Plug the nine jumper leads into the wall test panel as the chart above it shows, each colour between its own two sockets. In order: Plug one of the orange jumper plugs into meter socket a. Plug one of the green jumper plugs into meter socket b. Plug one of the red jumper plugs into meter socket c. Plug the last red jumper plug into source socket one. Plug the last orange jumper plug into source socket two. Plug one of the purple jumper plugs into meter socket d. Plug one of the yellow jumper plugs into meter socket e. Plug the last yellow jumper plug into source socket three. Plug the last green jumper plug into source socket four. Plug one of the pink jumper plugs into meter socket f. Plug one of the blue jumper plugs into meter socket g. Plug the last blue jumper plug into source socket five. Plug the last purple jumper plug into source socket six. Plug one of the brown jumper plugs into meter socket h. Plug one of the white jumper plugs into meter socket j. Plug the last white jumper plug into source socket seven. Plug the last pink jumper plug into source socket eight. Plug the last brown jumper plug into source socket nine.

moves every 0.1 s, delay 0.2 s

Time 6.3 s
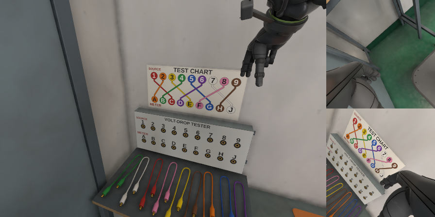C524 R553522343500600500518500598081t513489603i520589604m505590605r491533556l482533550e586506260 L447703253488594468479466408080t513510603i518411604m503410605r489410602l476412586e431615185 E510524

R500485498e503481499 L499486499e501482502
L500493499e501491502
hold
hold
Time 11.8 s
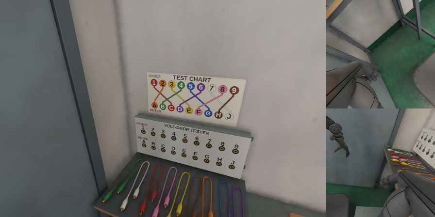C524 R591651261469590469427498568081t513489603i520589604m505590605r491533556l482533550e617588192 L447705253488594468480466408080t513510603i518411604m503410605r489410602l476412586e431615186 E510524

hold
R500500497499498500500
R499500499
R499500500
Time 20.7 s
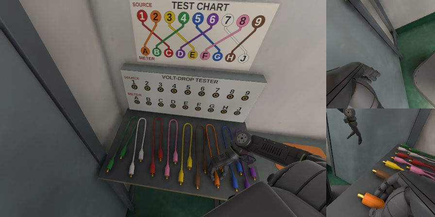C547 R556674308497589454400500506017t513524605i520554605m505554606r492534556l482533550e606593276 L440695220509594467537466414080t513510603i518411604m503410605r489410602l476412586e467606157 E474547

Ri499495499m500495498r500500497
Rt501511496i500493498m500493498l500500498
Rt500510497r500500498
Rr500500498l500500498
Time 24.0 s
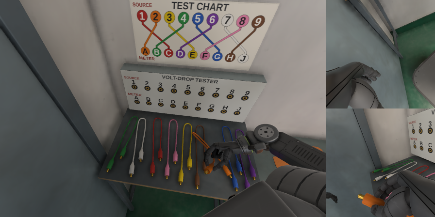C547 R537629305442549435429510570013t513528604i520552605m506554605r491536547l482535543e613586258 L440695220509594467537466414080t513510603i518411604m503410605r489410602l476412586e467606157 E474547

R453479538468525507500e495500538
R453482539468524506500e494497542
R453486540468524505500e492496545
R452489541467524505500e489496547
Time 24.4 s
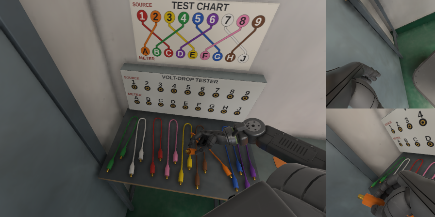C547 R522621316423522440447531579012t513528604i520552605m506554605r491536547l482535543e611587269 L440695220509594467537466414080t513510603i518411604m503410605r489410602l476412586e467606157 E474547

R452492543467525504500e485496549
R453495544467525503500
R454500544468525502500
R455504542469525501500
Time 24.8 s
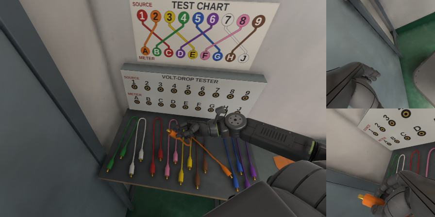C547 R507617329410499457463556575012t513528604i520552605m506554605r491536547l482535543e607586283 L440695220509594467537466414080t513510603i518411604m503410605r489410602l476412586e467606156 E474547

R462506535473522500500
R469507528478519500500
R476508522482516500500
R478509520484515500500
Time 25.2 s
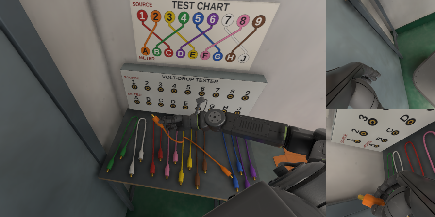C547 R493618342403487482479577560012t513528604i520552605m506554605r491536547l482535543e599585297 L440695220509594466537466414080t513510603i518411604m503410605r489410602l476412586e467606156 E474547

R473513521481517500500
R467519525478521500500
R463526530475526500500t502522491m499485493e453573484
R463532533474530499500e438586471
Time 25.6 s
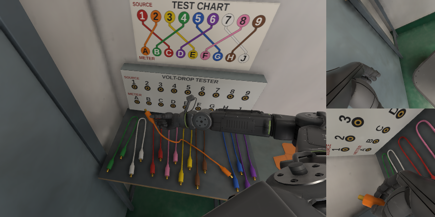C547 R485621349401485499487587547012t513528604i520552605m506554605r491536547l482535543e592587304 L440695220509594467537466414080t513510603i518411604m503410605r489410602l476412586e467606156 E474547

R465537532473533500500e424587461
R467540530473535500500e411580455
R470541529474536500500e402566453
R473540528476536500500e398548458
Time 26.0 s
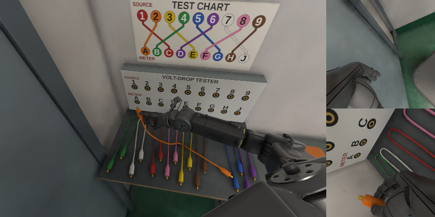C547 R473630360405489530496597525012t513528604i520551604m505554605r491536547l482535543e572612296 L440695220509594466537466414080t513510603i518411604m503410605r489410602l476412586e467606156 E474547

R476537529479533501500e403530467
R480534529483529501500t503524489i498489496m499486494e412514477
R485530530488521501500e433501493
R490526529
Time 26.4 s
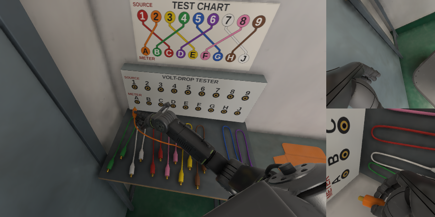C547 R465641371422499562500600502012t513528604i519551604m505554605r491536547l482535543e544624286 L440695220509594467537466414080t513510603i518411604m503410605r489410602l476412586e468606156 E474547

R495518522
hold
hold
R501501501t502521492i499489497m500487495
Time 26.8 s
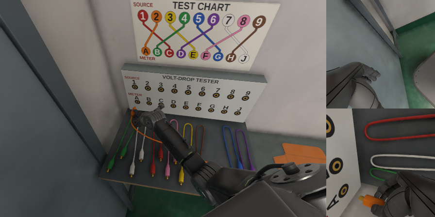C547 R462649380431503572499600495012t513529604i519552605m504554605r491536547l482535543e533622288 L441696220509594467537466414080t513510603i518411604m503410605r489410602l476412586e468606156 E474547

Rt501516494i500492498m500490496
Rt501517494
Ri499491497m500489496
hold
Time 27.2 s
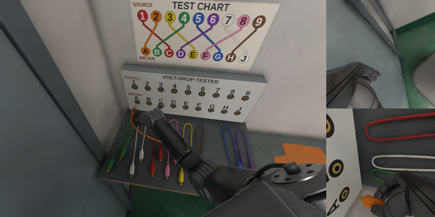C547 R462650381432504573499600494012t513528604i520551605m504554605r491536547l482535543e532622288 L440696220509594467537466414080t513510603i518411604m503410605r489410602l476412586e468606156 E474547

R501500500
R502500503502501502500
R503500507503503505500
R505500510504504506500
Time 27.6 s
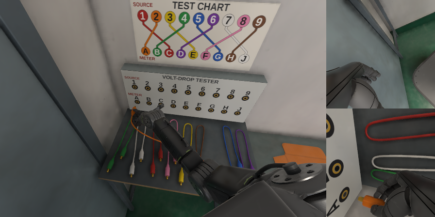C547 R462650381432504573499600494012t513528604i520551605m505554606r491536547l482535543e532621288 L440696220509594467537466414080t513510603i518411604m503410605r489410602l476412586e468606156 E474547

R505500510504504506500
hold
hold
hold
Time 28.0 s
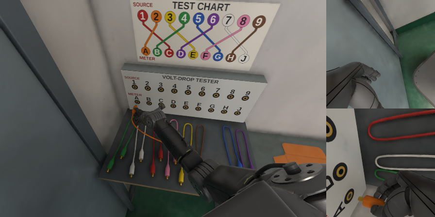C547 R463650384434497575493600498012t513528604i520551605m505554606r491536547l482535543e532621288 L440696220509594467537466414080t513510603i518411604m503410605r489410602l476412586e468606156 E474547

R501499500501500501500
hold
hold
hold
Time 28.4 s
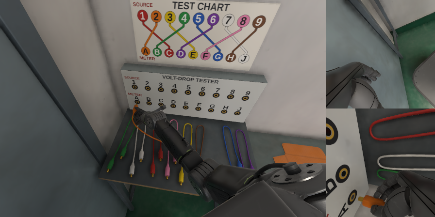C547 R463650384435495576492600499012t513528604i520551605m505554606r491536547l482535543e532621288 L440696220509594467537466414080t513510603i518411604m503410605r489410602l476412586e468606156 E474547

R500499502501502500500
R500500505502503499500e490499499
R500499507e488498500
R500500507e489498501
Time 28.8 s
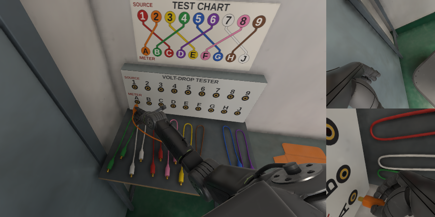C547 R463650385436494576492600500012t513528604i520551605m505554606r491536547l482535543e531621288 L440696220509594467537466414080t513510603i518411604m503410605r489410602l476412586e467606156 E474547

R501499507e492497503
R501499507
R501499507
R502499507
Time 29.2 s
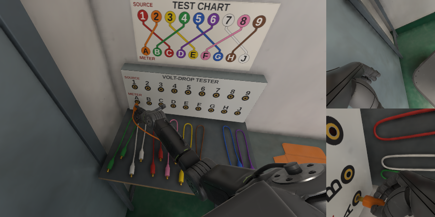C547 R464650388436494577492600501012t513528604i520551605m505554606r491536547l482535543e529620289 L441696220509594467537466414080t513510603i518411604m503410605r489410602l476412586e468606156 E474547

hold
hold
Rt502519493m500488495
Rt502522491i498490496m500487494
